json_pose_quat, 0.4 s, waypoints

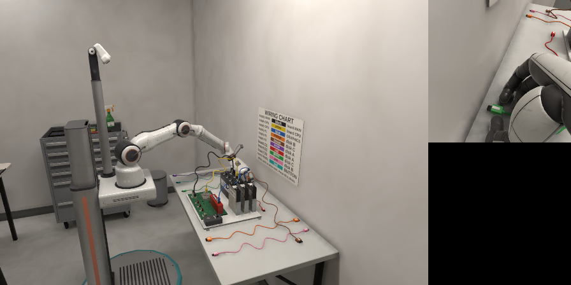R 868 84 2, 47 0 -88, -2 -100 0, 14, tips 24 42 155, 24 92 156, 9 62 105, -14 57 94, -30 55 84. Base. Camera 29 -1449 814, 33 90 -29, 94 -35 -1
{"arm": {"position": [0.868, 0.084, 0.002], "rotation": [0.000, 0.971, -0.008, 0.240], "gripper": 0.014, "thumb": [0.024, 0.042, 0.155], "index": [0.024, 0.092, 0.156], "middle": [0.009, 0.062, 0.105], "ring": [-0.014, 0.057, 0.094], "little": [-0.030, 0.055, 0.084]}, "base": [0.000, 0.000, 0.000]}

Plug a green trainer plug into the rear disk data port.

{"arm": {"rotation": [0.000, 0.970, -0.008, 0.243], "gripper": 0.006, "thumb": [0.024, 0.047, 0.155], "index": [0.025, 0.085, 0.156], "middle": [0.009, 0.062, 0.104], "ring": [-0.014, 0.057, 0.093], "little": [-0.030, 0.055, 0.085]}}
